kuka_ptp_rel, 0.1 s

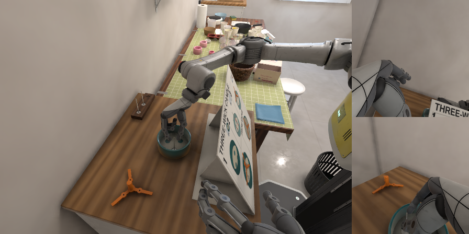R joints 79 23 -67 72 -101 46 -135, 633 205 85, -23 43 -87, 87 49 0, 8, tips 16 33 134, 17 67 135, 7 47 80, -11 43 71. L joints 4 40 63 126 -92 90 -130, 403 416 278, 49 -76 -44, -87 -45 -19, 104, tips 9 10 133, 25 -112 135, 6 -113 135, -11 -113 131. Torso joints 700. Base. Camera 445 586 599, 31 -65 -70, -91 -42 -1

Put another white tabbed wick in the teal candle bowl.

R: PTP_REL {A1 0.32, A2 0.12, A3 0.16, A4 0.05, A5 0.26, A6 0.29, A7 0.00}
R: GRIP(8.1)
